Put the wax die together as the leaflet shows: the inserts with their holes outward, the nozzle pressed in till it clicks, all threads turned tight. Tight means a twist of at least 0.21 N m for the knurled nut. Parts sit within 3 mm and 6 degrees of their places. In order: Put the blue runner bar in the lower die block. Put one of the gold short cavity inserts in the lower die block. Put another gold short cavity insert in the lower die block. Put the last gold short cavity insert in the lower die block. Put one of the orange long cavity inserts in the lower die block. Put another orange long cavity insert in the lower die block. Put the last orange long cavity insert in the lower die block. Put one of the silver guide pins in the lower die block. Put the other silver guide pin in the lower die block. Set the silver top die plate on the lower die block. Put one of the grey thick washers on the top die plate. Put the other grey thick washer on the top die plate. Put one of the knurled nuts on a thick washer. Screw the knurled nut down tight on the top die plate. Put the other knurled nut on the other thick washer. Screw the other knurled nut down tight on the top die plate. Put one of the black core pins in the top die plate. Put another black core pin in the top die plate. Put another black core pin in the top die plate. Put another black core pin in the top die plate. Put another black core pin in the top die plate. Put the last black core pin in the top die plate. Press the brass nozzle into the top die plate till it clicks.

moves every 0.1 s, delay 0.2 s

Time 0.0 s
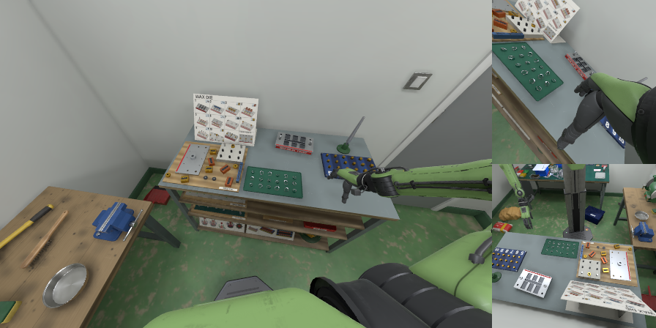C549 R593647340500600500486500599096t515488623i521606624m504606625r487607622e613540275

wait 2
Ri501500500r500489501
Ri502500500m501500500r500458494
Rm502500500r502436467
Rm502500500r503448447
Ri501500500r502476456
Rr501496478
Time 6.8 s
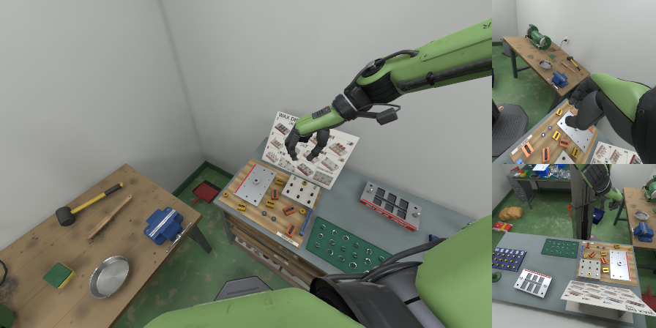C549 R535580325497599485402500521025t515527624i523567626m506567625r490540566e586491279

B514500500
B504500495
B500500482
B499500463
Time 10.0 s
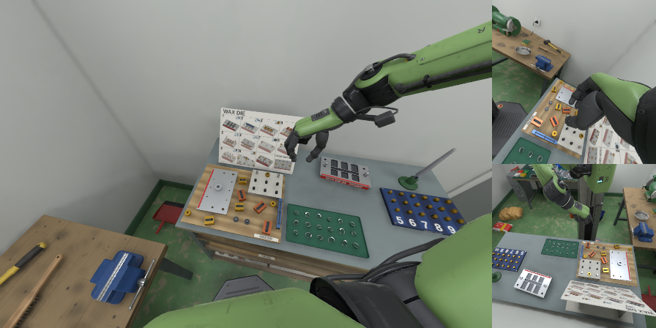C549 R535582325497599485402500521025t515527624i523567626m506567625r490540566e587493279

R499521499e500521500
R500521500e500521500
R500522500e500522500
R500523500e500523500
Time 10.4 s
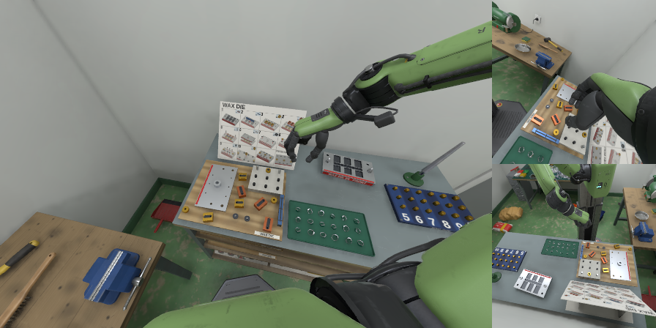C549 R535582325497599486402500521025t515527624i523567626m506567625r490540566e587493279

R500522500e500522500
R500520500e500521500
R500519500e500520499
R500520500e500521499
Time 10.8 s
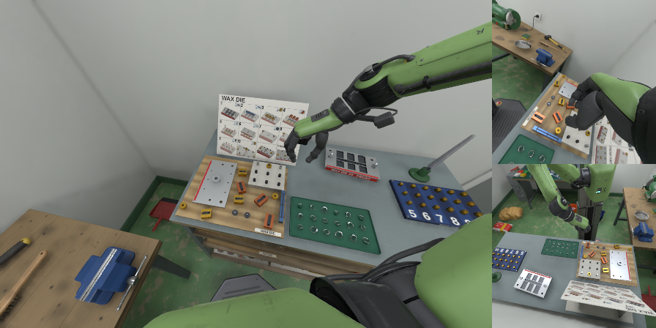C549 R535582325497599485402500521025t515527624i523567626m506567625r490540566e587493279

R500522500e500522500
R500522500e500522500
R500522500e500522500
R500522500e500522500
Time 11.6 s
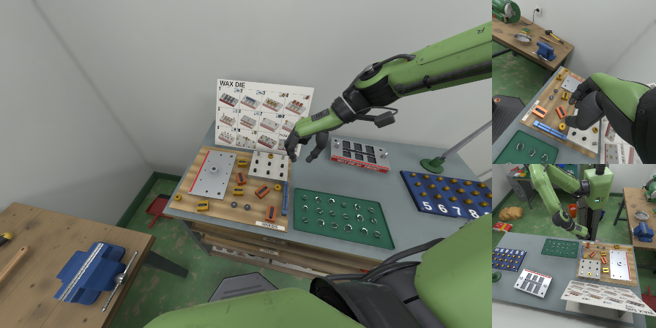C549 R535582325497599486402500521025t515527624i523567626m506567625r490540566e587493279

R500522500e500522500
R500522500e500522500
R500521500e500522500
R499522500e500522500
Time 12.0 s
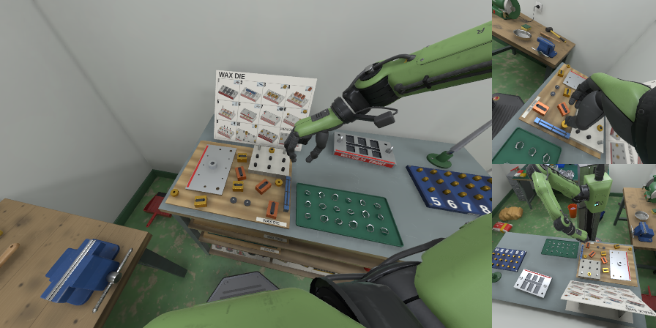C549 R535582325497599485402500521025t515527624i523567626m506567625r490540566e587493279

R499522499e500522500
R500522500e500522500
R500521500e500522500
R500522500e500522500
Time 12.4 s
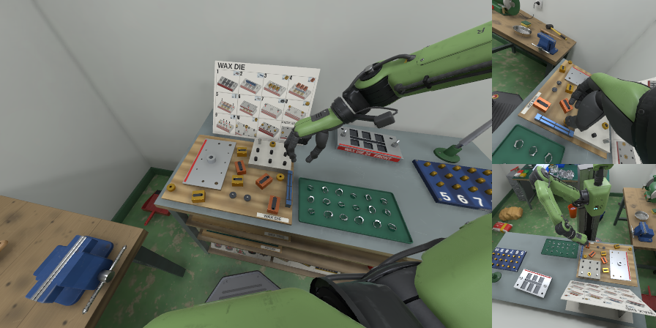C549 R535582325497599485402500521025t515527624i523567626m506567625r490540566e587493279

R500522500e500522500
R500520500e500521499
R500516500e499519497
R500512500e499516497
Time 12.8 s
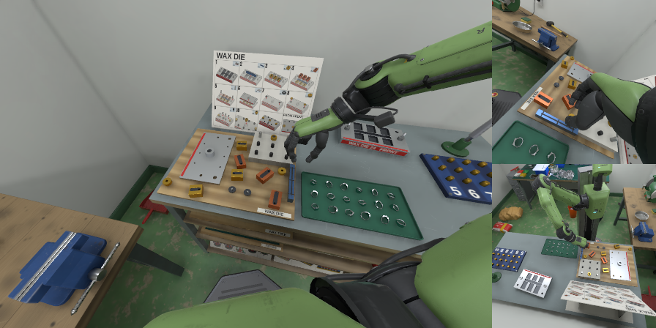C549 R535582325497599485402500521025t515527624i523567626m506567625r490540566e587493279

R500508500e500510498
R499504500
hold
hold
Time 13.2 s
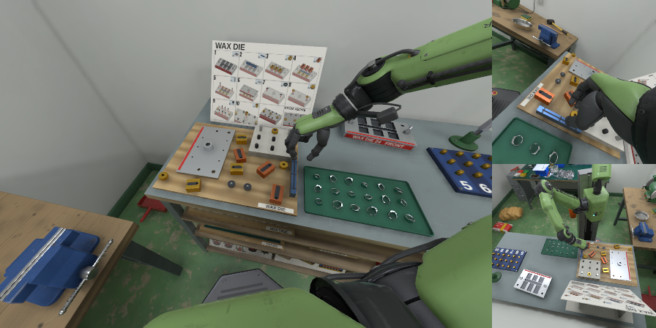C549 R535579325497599485402500521025t515527624i523567626m506567625r490540566e586491278

R500501500
hold
R500501500m500501500
R499507499
R497516497
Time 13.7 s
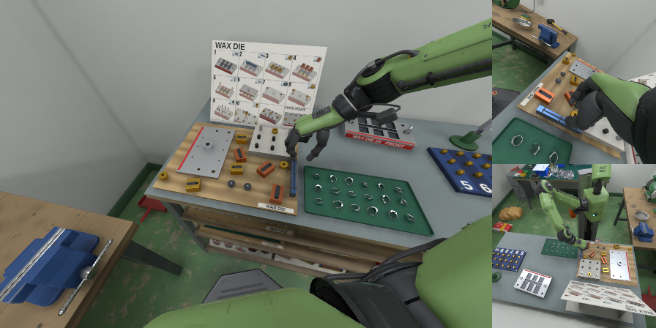C549 R535580325497599485402500521025t515527624i523567626m506567625r490540566e586491278

R496525496501501500500
R496529496
R498525497502501500500e502511510
R499518498501501499500
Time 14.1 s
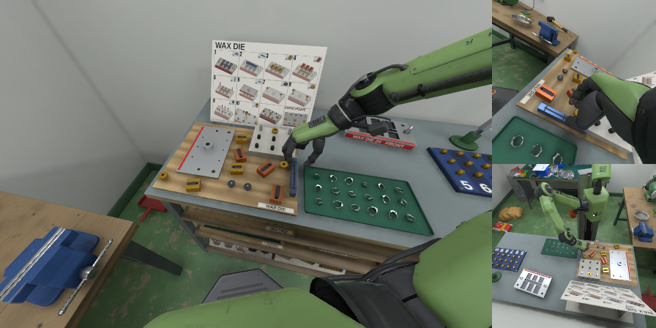C549 R533588324497599486402500522026t515526624i523567626m506568625r490540566e587494281

R500510500501501499500
hold
hold
hold
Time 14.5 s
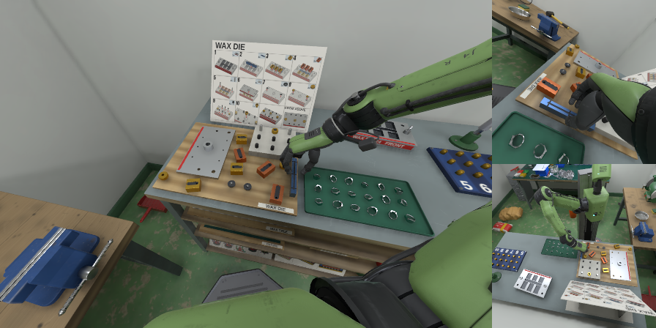C549 R533594324497599488403500523026t515526624i523567626m506568625r490540566e588497284

R499505500501501500500
R499510500
R500513499501502500500
R500511500
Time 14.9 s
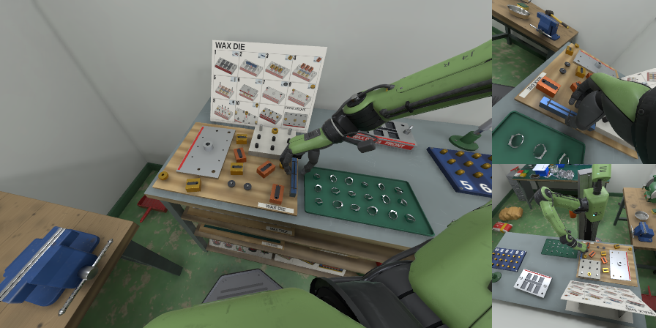C549 R533595324497599489403500524026t515526624i523567626m506568625r490540566e588497284

R500506500501501500500
hold
hold
hold
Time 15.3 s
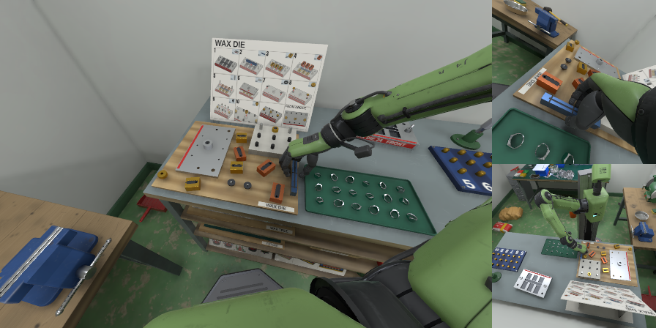C549 R533597324497599489403500525026t515526624i523567626m506568625r490540566e589498285

Rt500504500i500495500m500496500
Rt500505500m500495500
R500500500i500494500m500495500
Rt500504500i500494500m500495500
Rt500504500i500494500m500495500
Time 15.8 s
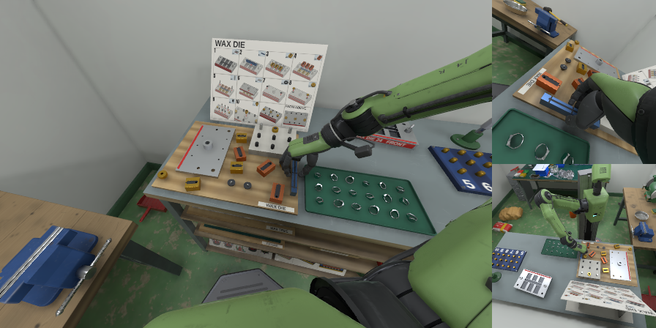C549 R533597324497599490403500525018t515530624i523563626m506564625r490540566e589498285

Rt500504500i500498500m500495500
Rt500503499i500497499m500498499
Rt501511496i499494497m500496497r500500498
Rt501519493i498490496m500493496r500500497
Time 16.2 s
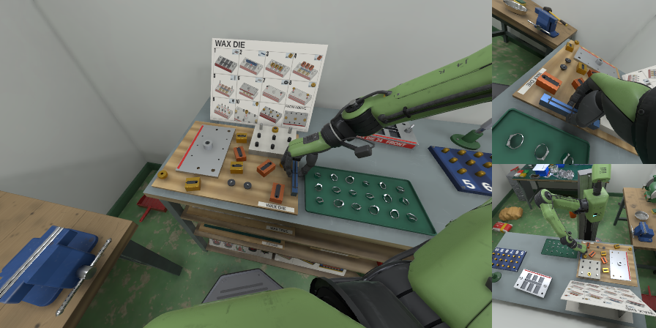C549 R533597324497599490403500525013t515531625i524559626m506560626r490540566e589498285

Rt502521493i498490496m500491496
Rr500500497
Rt502519493r500500497
Ri498490496
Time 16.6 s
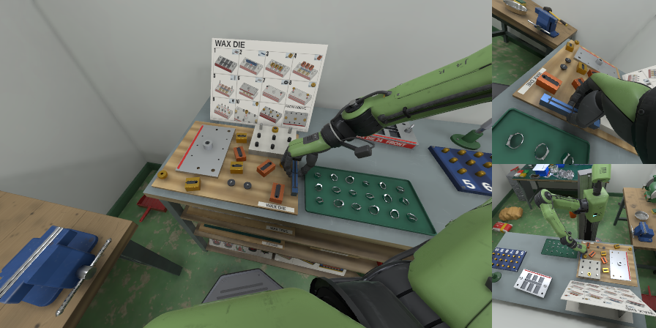C549 R533597324497599490403500525011t515533624i524558625m507560625r490540563e589498285

Rr500500497
hold
Rr500501497
R500497500e499496500
R500491500e499490500
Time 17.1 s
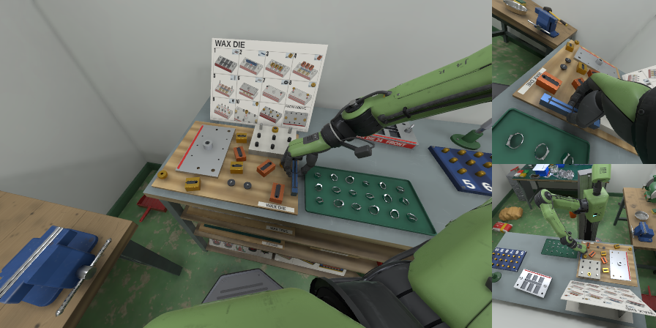C549 R533597324497599490403500525011t515533624i523559625m507560625r490540559e589498285

R499484500r500501498e499484500
R499478500e499479499
R500473500e499475498
R500472500e499474499
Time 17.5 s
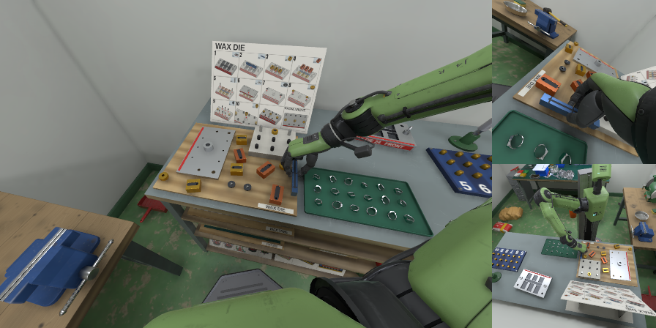C549 R533597324497599490403500526011t515533624i523559625m507560625r490542557e588497284

R500473499e499474499
R500475499e499475499
R500476499e499476500
R501475500e499476500
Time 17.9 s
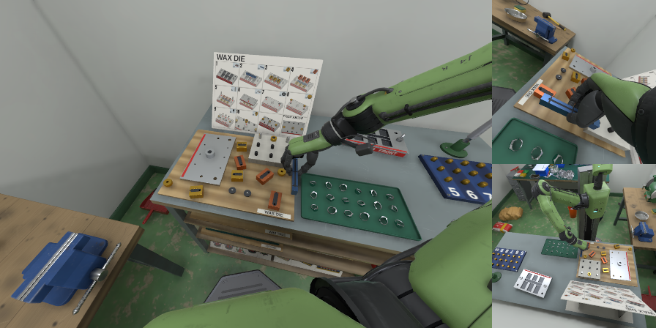C549 R533596324497599489403500525011t515533624i523559625m507560625r490542556e588496284

R501476500e499476500
R500475500e499476500
R500476499e499476500
R500476499e499476500
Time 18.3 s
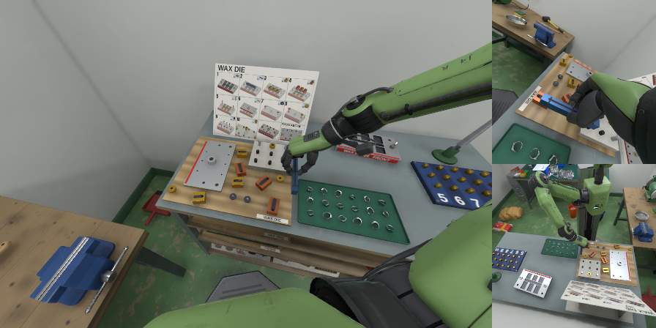C549 R533596324497599489403500525011t515533624i523559625m507560625r490542556e588496284

R500476499e499476500
R500475500e499476500
R501477500e500477500
R501482500e500479502
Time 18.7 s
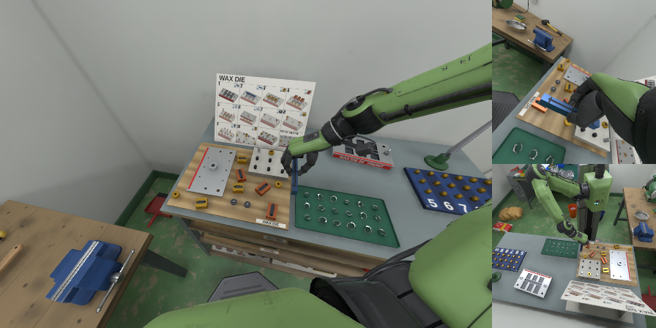C549 R533596324497599489403500525011t515533624i523559625m507560625r490542556e588496284

R500488499e500486502
hold
hold
hold
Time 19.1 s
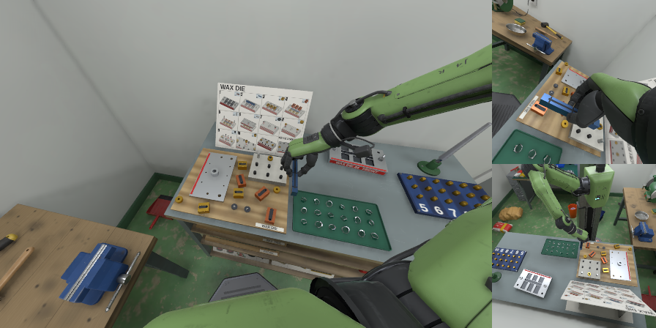C549 R533598324497599490403500526011t515533624i523559625m507560625r490542556e589498285

Rt503519494i499490497r500501500 B500500502
B500500509
B500500519
B500500530
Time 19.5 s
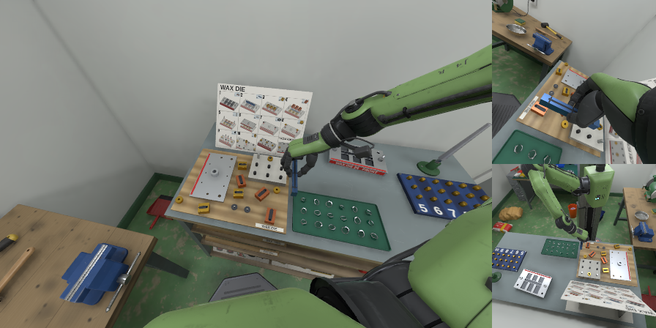C549 R533597324497599490403500525011t516533624i524559625m507560625r490543556e588498285

B500500540
B500500549
B500500557
B500500564
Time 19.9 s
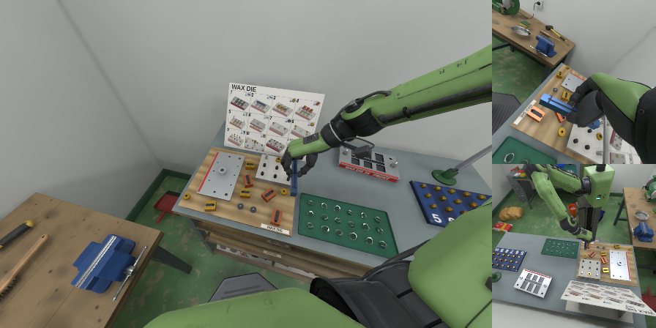C549 R533597324497599490403500525011t516533624i524559626m507560625r490543556e587498286

B500500571
R499499500 B500500576
B500500581
B500500584
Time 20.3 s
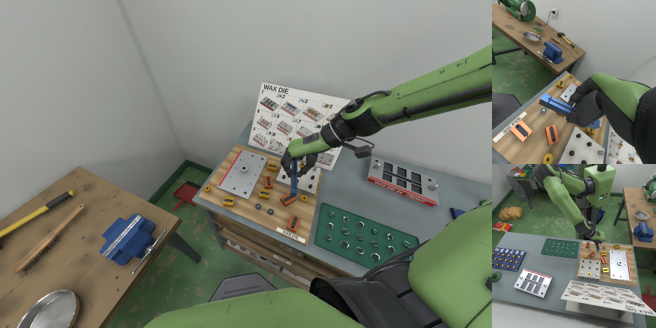C549 R533597324497599490403500525011t516533624i524559626m507560625r490543556e586498287

B500500586
B500500587
B500500587
B500500584
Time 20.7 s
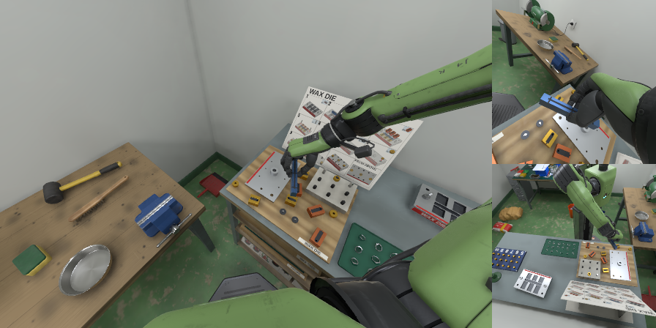C549 R533597324497599490403500526011t516533624i524559626m507560625r490543556e586498287

B500500581
B500500577
B500500571
B500500564
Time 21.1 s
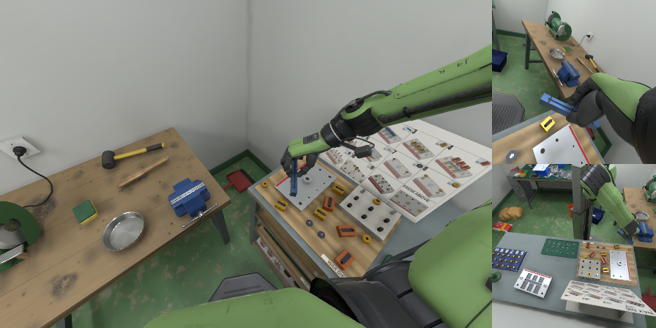C549 R533597324497599490403500525011t516533624i524559626m507560625r490543556e587498287

B500500557
B500500549
B500500540
B500500530
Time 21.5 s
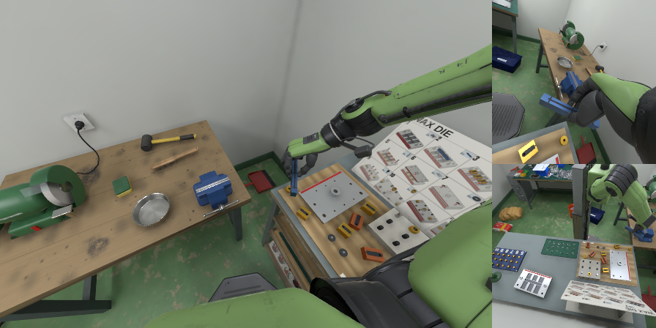C549 R533597324497599490403500525011t516533624i524559626m507560625r490543556e587498286

B500500519
B500500509
B496500502
B487500500
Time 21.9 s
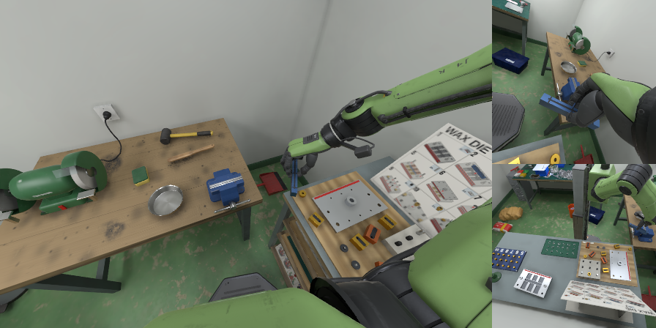C549 R533597324497599490403500525011t516533624i524559626m507560625r490543556e589498285

B474500499
B463500499
B453500499
B444500499
